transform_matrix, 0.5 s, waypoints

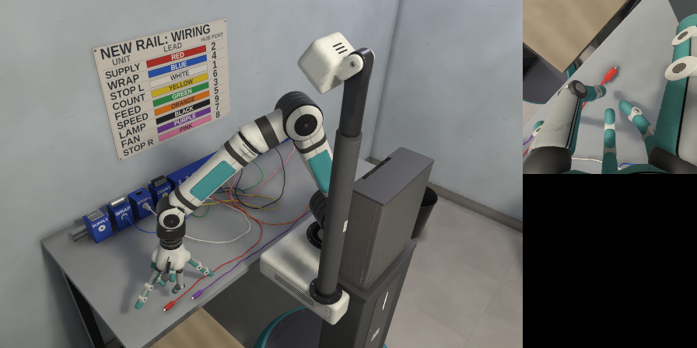R 293 447 63, 1 15 -99, 99 -13 -1, 30, tips 0 -23 147, 113 -37 129, 14 19 147, -14 19 147, -111 -36 131. Base. Camera -408 812 969, 57 -60 -57, -72 -69 1
matrix: 0.129 0.992 0.007 0.293 0.981 -0.129 0.145 0.447 0.145 -0.012 -0.989 0.063; gripper: 0.030; thumb: 0.000 -0.023 0.147; index: 0.113 -0.037 0.129; middle: 0.014 0.019 0.147; ring: -0.014 0.019 0.147; little: -0.111 -0.036 0.131
base: 0.000 0.000 0.000

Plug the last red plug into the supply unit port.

matrix: 0.127 0.992 0.002 0.288 0.980 -0.126 0.153 0.454 0.152 -0.017 -0.988 0.053; index: 0.112 -0.036 0.130; middle: 0.013 0.019 0.147; little: -0.113 -0.037 0.130
base: 0.000 0.000 -0.001
